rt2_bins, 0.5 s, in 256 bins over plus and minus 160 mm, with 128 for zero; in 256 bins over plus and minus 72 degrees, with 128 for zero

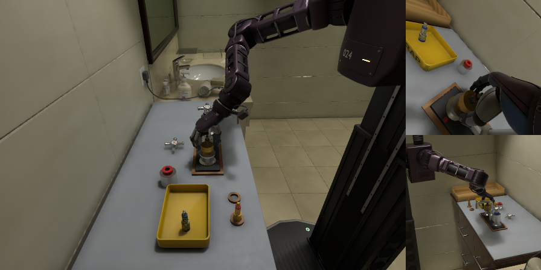R 456 -95 912, -1 0 -100, 99 11 -1, 49, tips 13 8 104, 20 70 105, 6 70 105, -8 34 51, -18 34 46. Base. Camera 504 477 1321, -5 -84 -54, -100 8 -3

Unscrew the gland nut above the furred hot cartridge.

0 128 128 127 128 128 52 108 128 128 128 128 127 128 128 128 128 128 128 129 128 127 130 128 128 128
